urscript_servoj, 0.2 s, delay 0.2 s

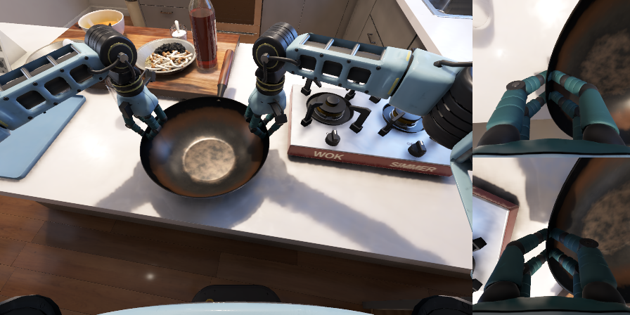R joints 93 23 -95 81 -87 86 133, 523 -69 89, 0 1 -100, -27 96 1, 0, tips 19 -6 130, 19 6 130, -19 7 130, -19 -5 131. L joints 80 47 -78 92 -97 94 -60, 518 228 88, 0 -1 -100, -24 -97 1, 0, tips 19 7 130, 19 -5 131, -19 -6 131, -19 6 130. Torso joints 749. Base. Head 0 55. Camera 130 1 523, 57 0 -82, 0 -100 0
servoj([1.6170, 0.3930, -1.6667, 1.4154, -1.5150, 1.4925, 2.3142]) # right
rq_move(255) # right
set_thumb([0.019, -0.006, 0.130]) # right
set_index([0.019, 0.006, 0.130]) # right
set_middle([-0.019, 0.007, 0.130]) # right
set_ring([-0.019, -0.005, 0.131]) # right
servoj([1.3957, 0.8260, -1.3689, 1.6084, -1.6844, 1.6407, -1.0476]) # left
rq_move(255) # left
set_thumb([0.019, 0.007, 0.130]) # left
set_index([0.019, -0.005, 0.131]) # left
set_middle([-0.019, -0.006, 0.131]) # left
set_ring([-0.019, 0.006, 0.130]) # left
set_torso([0.749])
set_base([0.000, 0.000, 0.0000])
set_head([0.0012, 0.9602])

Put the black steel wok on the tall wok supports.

servoj([1.7092, 0.3897, -1.6096, 1.4079, -1.4487, 1.6030, 2.3152]) # right
set_thumb([0.018, 0.024, 0.109]) # right
set_index([0.019, -0.034, 0.095]) # right
set_middle([-0.019, -0.035, 0.094]) # right
set_ring([-0.019, 0.037, 0.092]) # right
servoj([1.4934, 0.8166, -1.3169, 1.6035, -1.6213, 1.7651, -1.0371]) # left
set_thumb([0.019, -0.023, 0.109]) # left
set_index([0.019, 0.037, 0.091]) # left
set_middle([-0.019, 0.034, 0.093]) # left
set_ring([-0.019, -0.033, 0.095]) # left
set_base([0.000, 0.000, 0.0004])
